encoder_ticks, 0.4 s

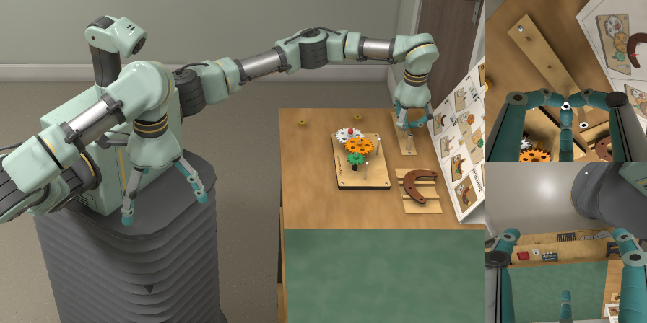R joints 141 40 -92 104 -96 139 109, 333 -189 311, 0 0 -100, 0 100 0, 142, tips 0 -82 147, 71 41 147, -71 41 147. L joints 102 66 -95 54 -131 121 -23, 476 631 42, 0 0 -100, 85 52 0, 9, tips 0 12 131, 11 -5 132, -11 -6 132. Torso joints 245. Base. Camera 1038 -872 1163, -47 63 -63, 81 59 -1
3655,2503,999,3236,959,3624,3286,142,0,-82,147,71,41,147,-71,41,147,3210,2802,969,2657,554,3424,1787,9,0,12,131,11,-5,132,-11,-6,132,245,0,0,2048

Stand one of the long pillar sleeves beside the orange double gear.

3655,2503,1000,3236,959,3624,3286,142,0,-82,147,71,41,147,-71,41,147,3256,2793,948,2651,531,3468,1761,0,0,8,128,3,-2,127,-4,-2,126,245,0,0,2048
